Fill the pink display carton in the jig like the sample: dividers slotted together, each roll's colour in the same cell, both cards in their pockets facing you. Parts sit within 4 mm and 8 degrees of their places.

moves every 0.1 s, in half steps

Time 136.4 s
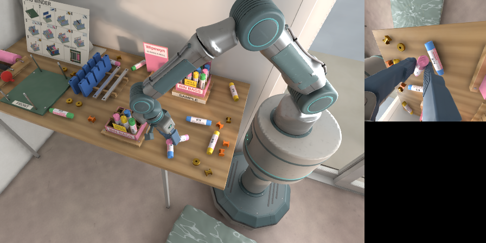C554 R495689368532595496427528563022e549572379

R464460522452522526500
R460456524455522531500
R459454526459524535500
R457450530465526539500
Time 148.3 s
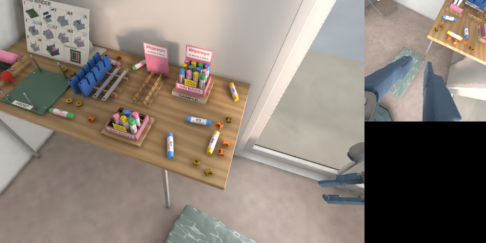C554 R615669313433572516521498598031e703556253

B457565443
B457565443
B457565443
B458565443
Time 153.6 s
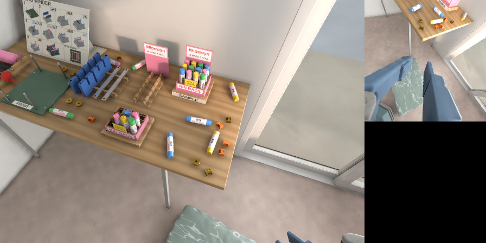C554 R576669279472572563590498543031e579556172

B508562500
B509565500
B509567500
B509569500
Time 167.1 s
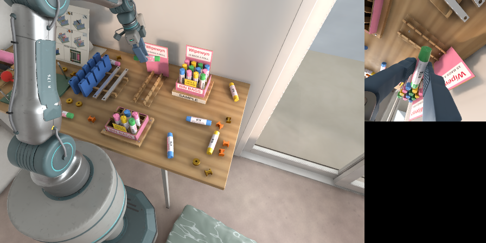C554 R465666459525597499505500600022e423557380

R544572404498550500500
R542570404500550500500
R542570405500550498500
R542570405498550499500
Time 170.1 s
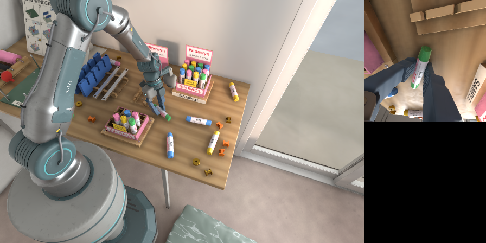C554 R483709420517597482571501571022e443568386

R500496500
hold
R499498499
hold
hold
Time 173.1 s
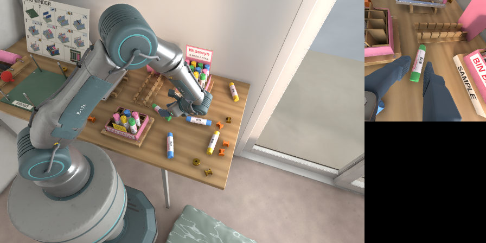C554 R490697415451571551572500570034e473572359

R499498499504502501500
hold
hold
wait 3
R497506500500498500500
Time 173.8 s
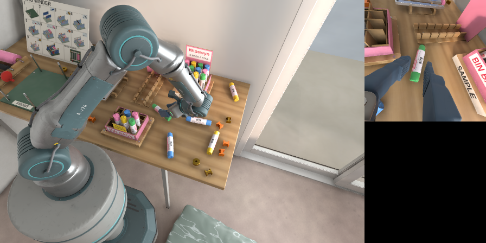C554 R490697414451571551572500569034e474572358

R496514499500496500500
R496524499
R497530497500498500500
R497530497
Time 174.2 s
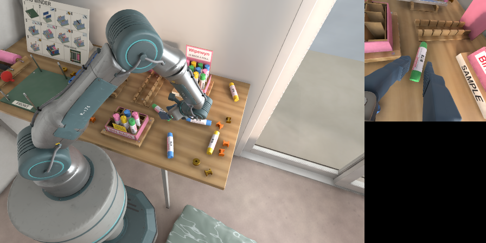C554 R490702414450570550571500571034e477576360

R497524497
R494516497
R494508497
hold
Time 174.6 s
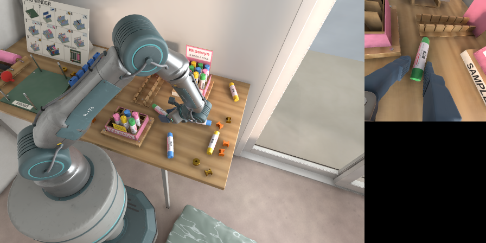C554 R489706414450570550571500571034e479579361

R499498499
R499498499499500499486
hold
hold
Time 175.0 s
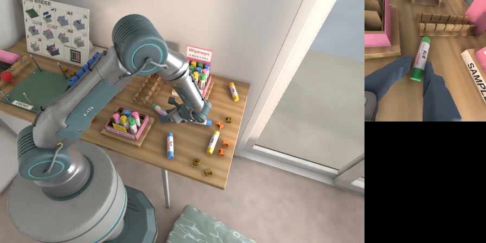C554 R489706414450571550571500571026e479579361

hold
hold
hold
hold
hold
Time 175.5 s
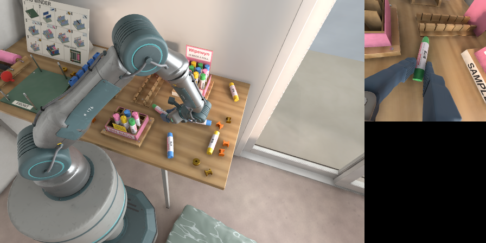C554 R489706414450571550571500571022e479579361

R499488499
R496478499
R490464499494498503500
R483454497486498506500
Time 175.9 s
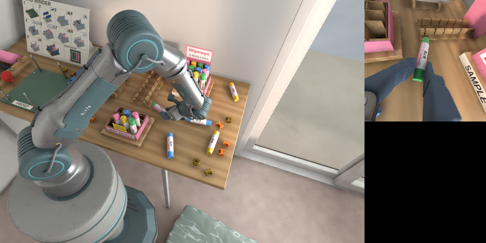C554 R488701414449572547570503571022e476576360

R473448493473496508500
R463446490464494507500
R458448491456494505500
R457454489453494501500
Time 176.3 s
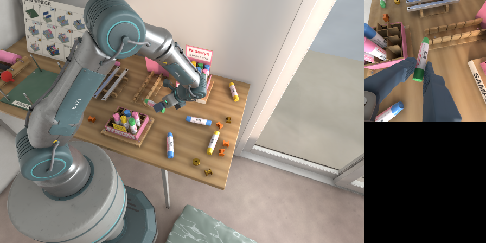C554 R481691412444579525567526569022e467568363

R457458488451496496500
R459460489448496491500
R460460488448496484500
R462460489449498479500
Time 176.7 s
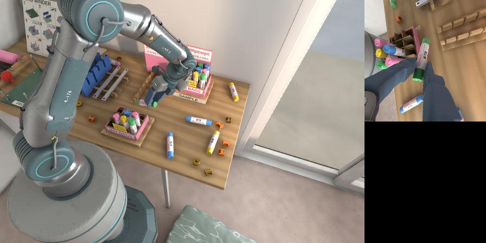C554 R473683410452587492569544558022e454562368

R462458489453498474500
R464460489456498469500
R466460490459498463500
R468462490462498460500
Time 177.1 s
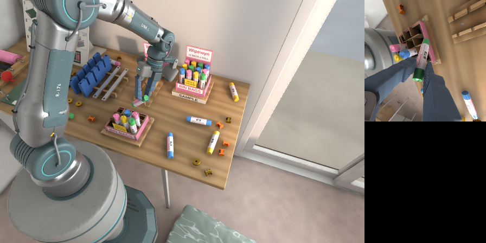C554 R466675408474589463579541545022e441558371

R470466492466498458500
R471472490467498456500
R471478490471496454500
R472484491474494452500
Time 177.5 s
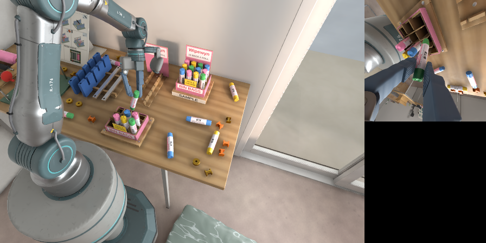C554 R460670406504582443589522539022e430556375

R475488494478494453500
R477492495482492456500
R482494495487494465500
R488496496492496477500
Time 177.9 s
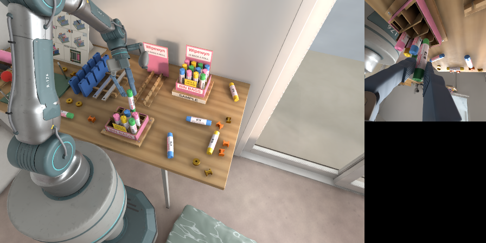C554 R455668406530570435591500542022e421557380

R495498496495498491500
hold
R501498498500500500500
hold
R499498497
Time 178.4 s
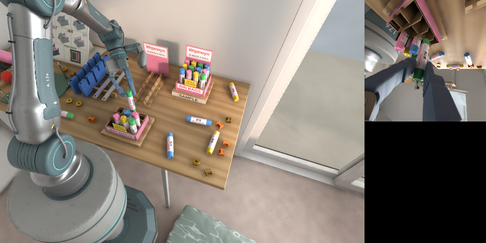C554 R455668406532569435590499543022e420558382

hold
hold
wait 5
R500502496
R498506495503500499500
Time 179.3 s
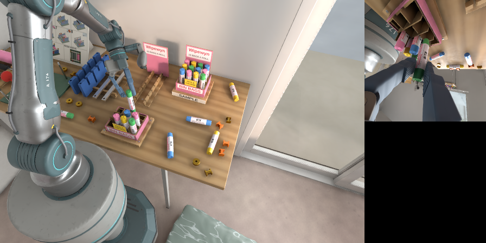C554 R455669405532569435590499543022e420558382

R495510496503500497500
R495512498503500497500
R496520498
R498526499499500497500
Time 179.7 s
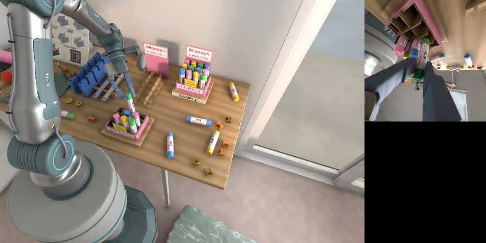C554 R454672405533569436590497543022e419558383

R498532499497500497500
R498538499496500498500
R499540497
R500538496502500501500
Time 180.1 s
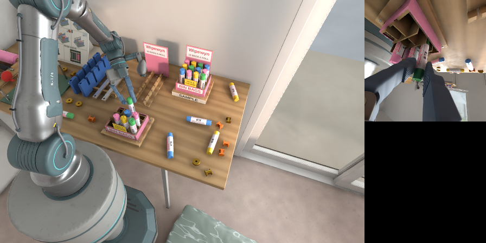C554 R454680405534567434590496543022e420563389

R501532492506500502500
R503526493509500504500
R502518494509500504500
R502510496
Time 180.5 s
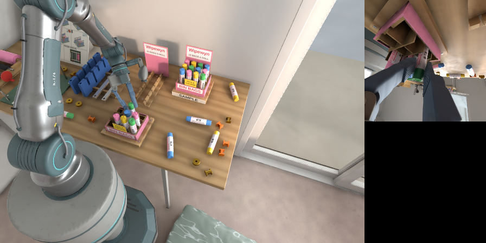C554 R455686404532571437590496543022e421564390

hold
hold
hold
R499498497500500500509
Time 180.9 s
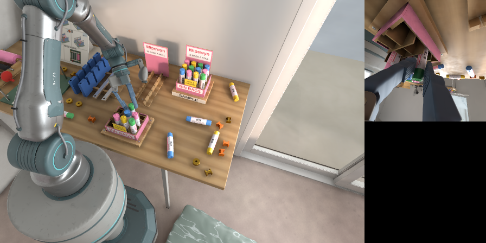C554 R455687404532571438590496543022e421564390

hold
hold
hold
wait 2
R499494502502500501503
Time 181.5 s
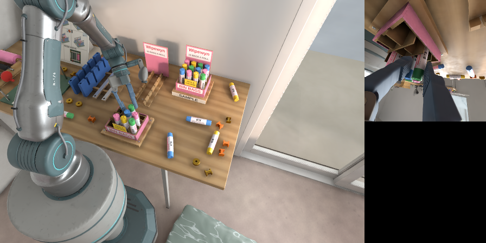C554 R455687404532571438590496543031e421564390

R497490507
R493478517
R483468525501496503500
R460468526507490509500
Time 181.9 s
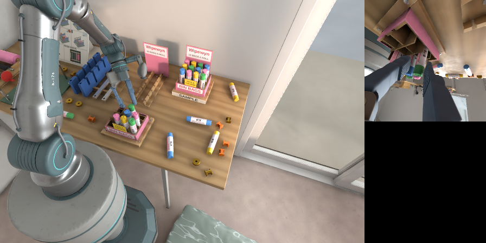C554 R453683408532572439590497544034e420563389

R437478522514484517500
R411496514523478527500
R393516507529472534500
R386528503532470539500
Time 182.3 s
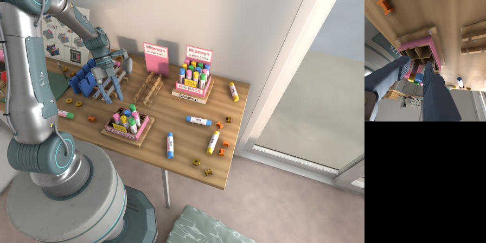C554 R435682412527585455582504557034e412555379

R383530503532468541500
R383530505533468541500
R383530502533470541500
R388528501530470540500
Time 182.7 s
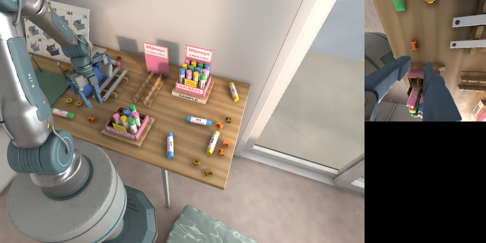C554 R411689413508598480564510577034e406550369

R393526501529472536500
R408522502526476533500
R420518501523480528500
R434514501518482524500
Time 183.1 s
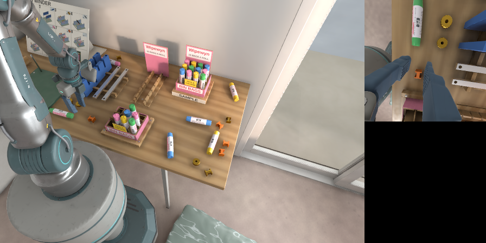C554 R391694413488599498546507588034e403549366

R443512499516484521500
R453510499514486520500
R456508500513488518500
R461506499511490515500
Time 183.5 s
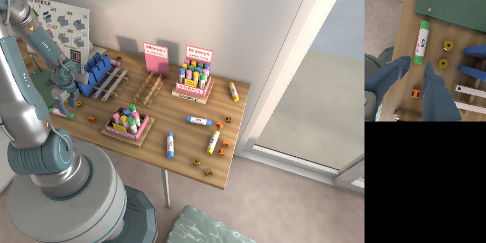C554 R379697414475597506535503593034e401549368

R465506499509490512500
R476504498508492510500
R485502499
R493498498503498503500
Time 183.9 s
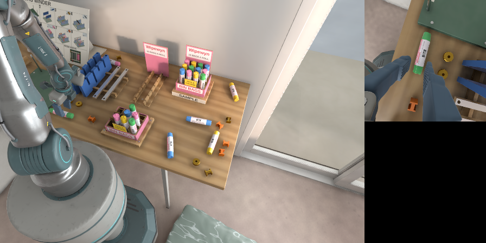C554 R374698414468594510530500595034e400551370

hold
R501498497
hold
hold
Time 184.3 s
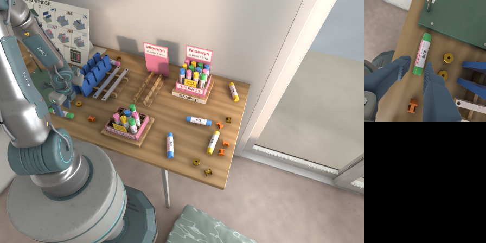C554 R373699414468594510530500595034e400551370

hold
hold
R502506499
R502516499
R504524499
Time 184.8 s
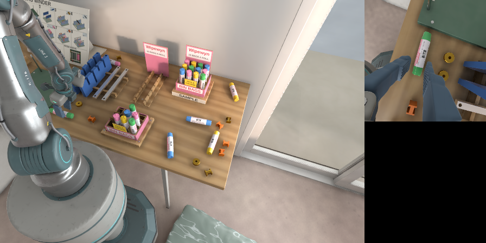C554 R373701414468594510530500595034e400552372

R504528499
R501528497501500502500
R499524496
R500516494
